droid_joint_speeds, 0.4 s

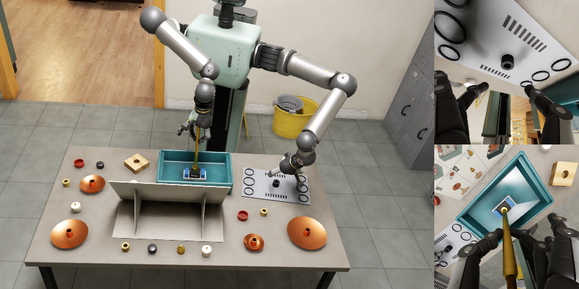R joints 125 -2 -117 98 -61 32 -64, 464 44 227, 0 -6 -100, -30 -95 6, 7, tips 0 -13 144, 23 78 145, 0 11 146, -23 78 145. L joints 111 65 -137 96 -74 34 -113, 373 398 89, -38 -34 -86, 66 -75 0, 63, tips 0 41 145, 23 -100 131, 0 -40 147, -23 -102 129. Torso joints 689. Base. Camera 1630 401 1245, -74 -17 -65, -30 95 9

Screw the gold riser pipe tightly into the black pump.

[-0.23, 0.12, 0.23, -0.10, -0.29, -0.06, 1.82, 1.00, 0.000, 0.000, 0.000, 0.000, 0.000, 0.000, 0.000, 0.000, 0.000, 0.000, 0.000, 0.000, 0.00, 0.00, 0.00, 0.00, 0.00, 0.00, 0.00, 0.49, 0.000, 0.000, 0.000, 0.000, 0.000, 0.000, 0.000, 0.000, 0.000, 0.000, 0.000, 0.000, -0.001, 0.000, 0.000, 0.000]
